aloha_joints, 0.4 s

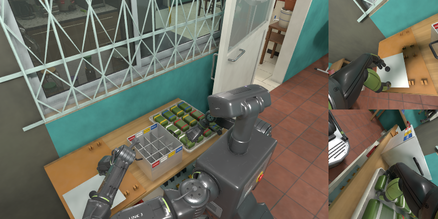R joints 2 45 -8 112 73 -73 -69, 392 -247 25, 26 -2 -96, 10 100 0, 32, tips 15 15 124, 15 80 125, 6 43 70, -10 41 62, -21 40 56. L joints 94 71 -91 131 56 -83 79, 432 282 218, 1 0 -100, -96 -28 -2, 50, tips 15 -14 124, 24 -79 125, 7 -79 125, -10 -40 66, -22 -39 60. Torso joints 338. Base. Camera -184 574 1089, 55 -56 -62, -72 -70 -1
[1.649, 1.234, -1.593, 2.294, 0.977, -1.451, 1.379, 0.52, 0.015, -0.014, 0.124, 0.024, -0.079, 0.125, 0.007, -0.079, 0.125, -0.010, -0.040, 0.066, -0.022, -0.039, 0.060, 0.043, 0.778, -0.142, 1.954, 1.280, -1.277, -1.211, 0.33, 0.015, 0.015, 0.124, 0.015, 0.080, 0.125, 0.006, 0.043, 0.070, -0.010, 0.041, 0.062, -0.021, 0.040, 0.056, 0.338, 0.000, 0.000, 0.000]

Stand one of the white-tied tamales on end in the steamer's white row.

[1.649, 1.234, -1.593, 2.294, 0.977, -1.450, 1.379, 0.52, 0.015, -0.014, 0.124, 0.024, -0.079, 0.125, 0.007, -0.079, 0.125, -0.010, -0.040, 0.066, -0.021, -0.039, 0.059, 0.047, 0.782, -0.140, 1.964, 1.282, -1.283, -1.199, 0.18, 0.015, 0.024, 0.123, 0.015, 0.071, 0.124, 0.006, 0.043, 0.065, -0.010, 0.041, 0.057, -0.021, 0.041, 0.052, 0.338, 0.000, 0.000, 0.000]
